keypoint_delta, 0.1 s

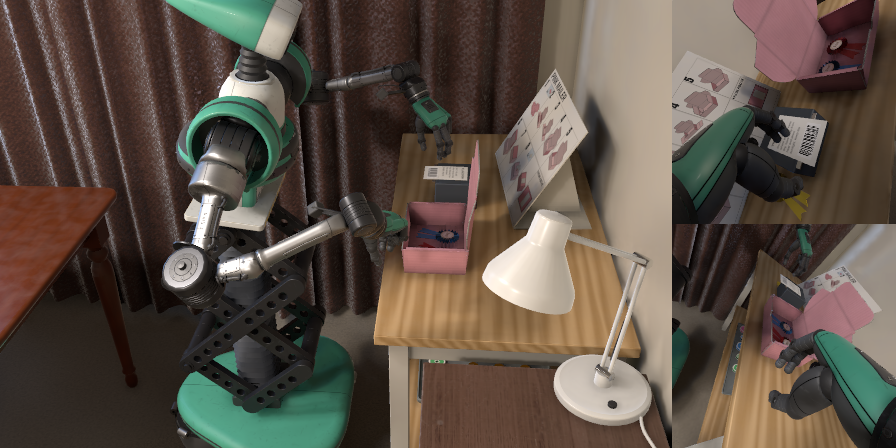R 52 858 1278, 9 98 16, 43 -18 88, 31, tips 15 24 124, 24 70 125, 6 70 125, -10 40 66, -22 39 59. L 213 874 1784, 8 100 0, -59 4 81, 57, tips 15 -11 124, 24 -83 126, 6 -83 125, -10 -40 66, -22 -39 59. Base. Camera 1798, -3 52 85, 100 5 0

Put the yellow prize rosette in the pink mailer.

R500500500498501496502500504t500500500i500501500r500500500l501500500 L552522529481499497504502505t500500500i500500500r500500500l501500499 B500500500
